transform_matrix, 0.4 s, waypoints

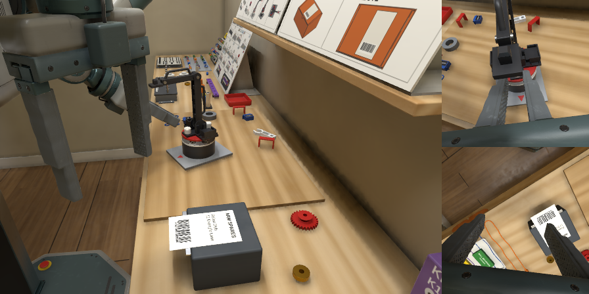R 423 -372 245, 0 0 -100, 59 80 0, 97. L 469 25 135, 69 36 -63, 45 -89 -1, 24. Camera 522 -689 433, 9 88 -47, 99 -10 0
right matrix: -0.805 0.594 0.002 0.423 0.594 0.805 0.002 -0.372 0.000 0.003 -1.000 0.245; gripper: 0.097
left matrix: 0.563 0.454 0.690 0.469 0.281 -0.891 0.356 0.025 0.777 -0.006 -0.630 0.135; gripper: 0.024

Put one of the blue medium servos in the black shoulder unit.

right matrix: -0.805 0.594 0.002 0.423 0.594 0.805 0.001 -0.371 -0.001 0.002 -1.000 0.246
left matrix: 0.785 0.360 0.504 0.431 0.259 -0.930 0.260 0.045 0.563 -0.073 -0.823 0.156; gripper: 0.057
